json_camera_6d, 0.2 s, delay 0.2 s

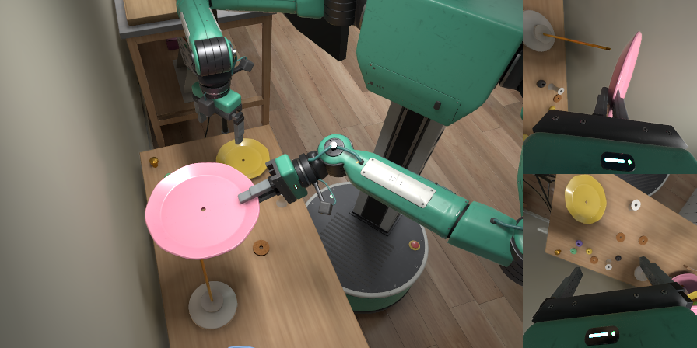R -101 -114 973, 0 61 79, 79 49 -37, 110. L -32 53 828, -89 43 14, -36 -47 -80, 10. Base. Camera 1051, 1 -61 -79
{"right": {"position": [-0.101, -0.114, 0.973], "rotation": [0.616, -0.624, 0.482, 0.788, 0.489, -0.374], "gripper": 0.110}, "left": {"position": [-0.032, 0.053, 0.828], "rotation": [0.279, 0.767, -0.578, -0.360, -0.475, -0.803], "gripper": 0.010}, "base": [0.000, 0.000, 0.000]}

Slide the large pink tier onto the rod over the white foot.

{"right": {"position": [-0.101, -0.115, 0.973], "rotation": [0.616, -0.624, 0.482, 0.788, 0.489, -0.374], "gripper": 0.110}, "left": {"position": [-0.038, 0.066, 0.820], "rotation": [0.268, 0.767, -0.583, -0.357, -0.483, -0.799], "gripper": 0.000}, "base": [0.000, 0.000, 0.000]}
